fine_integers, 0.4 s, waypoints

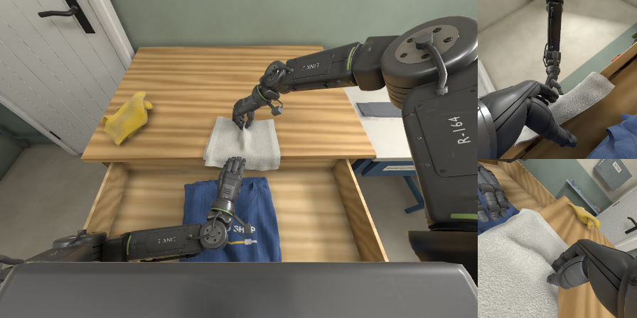R 563 -15 160, 0 0 -100, 3 100 0, 5, tips 13 28 106, 18 45 106, 4 46 105, -11 39 102, -23 40 92. L 396 -4 126, 79 -22 -58, -56 15 -82, 73, tips 13 3 105, 18 -82 106, 3 -82 106, -11 -81 102, -23 -80 90. Base. Head 0 57. Camera 123 0 636, 54 0 -84, 0 -100 0
56315,-1502,15998,521,31375,-49,475,1263,2821,10554,1780,4537,10628,370,4574,10521,-1097,3867,10184,-2283,3976,9184,39643,-366,12640,-14481,18921,-9829,7254,1258,348,10474,1791,-8174,10565,346,-8157,10558,-1087,-8124,10203,-2335,-8023,8973,0,0,0,-5,10005

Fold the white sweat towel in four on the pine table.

56309,-1498,15937,515,31380,-53,0,1337,4493,10003,1689,3510,10238,327,4171,10366,-1084,3872,10211,-2270,4049,9182,40085,-367,12979,-14166,18502,-10288,8045,1267,762,10455,1791,-8574,10565,349,-8602,10542,-1085,-8689,10197,-2341,-8521,8691,2,17,0,-5,10000
